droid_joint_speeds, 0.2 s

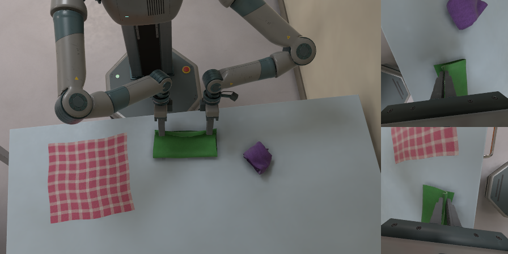R joints 85 6 -119 120 -131 84 41, 485 19 835, 42 -5 -91, -90 10 -42, 12. L joints 58 51 -88 133 34 -81 -11, 504 213 834, 42 -5 -90, 90 -9 43, 4. Torso joints 746. Base. Camera 1048 14 2430, -33 7 -94, 12 99 3

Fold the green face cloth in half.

[0.02, -0.01, 0.02, 0.01, 0.05, 0.02, -0.01, 0.69, 0.02, 0.02, 0.01, 0.03, 0.05, 0.00, 0.00, 0.69, 0.000, 0.000, 0.000, 0.00]
